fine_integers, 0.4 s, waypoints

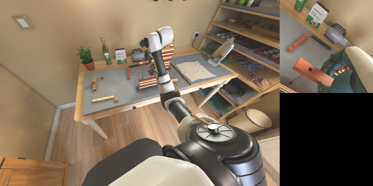R 563 -381 297, 1 1 -100, 99 -16 1, 17, tips 15 31 124, 24 63 125, 6 63 125, -10 43 56, -22 42 51. Base. Head -29 49. Camera 80 -42 666, 55 -31 -78, -48 -88 2
56343,-38083,29675,23950,20301,167,1667,1503,3118,12361,2361,6273,12516,593,6297,12480,-995,4327,5558,-2181,4165,5119,0,0,0,-4980,8496

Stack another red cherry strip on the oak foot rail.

56521,-38096,25835,24022,20356,15,209,1723,4877,11731,2233,5281,12202,551,5338,12094,-1028,4272,5565,-2141,4163,5117,-10,4,-1,-4977,8495
